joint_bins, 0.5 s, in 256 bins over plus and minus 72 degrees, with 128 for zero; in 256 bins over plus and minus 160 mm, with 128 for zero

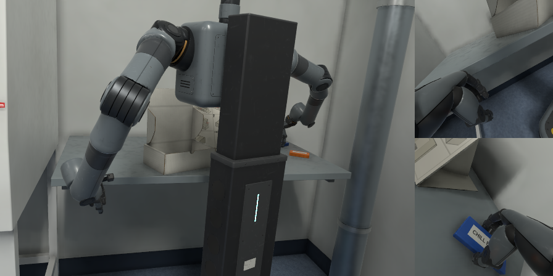R joints -6 81 -37 56 -18 34 84, 408 -671 817, 2 -8 -100, 98 21 0, 53, tips 17 15 124, 27 85 125, 6 84 125, -16 84 121. L joints -51 44 -8 95 -45 29 76, 219 341 719, 8 -28 -96, -93 32 -17, 28, tips 16 -25 124, 25 -68 125, 6 -69 125, -15 -69 121. Torso joints 712. Base. Camera -845 670 1224, 80 -56 -22, -56 -83 8

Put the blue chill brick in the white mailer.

120 137 133 138 131 127 131 101 128 128 128 128 128 128 128 128 128 128 128 128 128 128 128 128 128 128 128 73 128 128 128 128 128 128 128 128 128 128 128 128 128 128 128 128
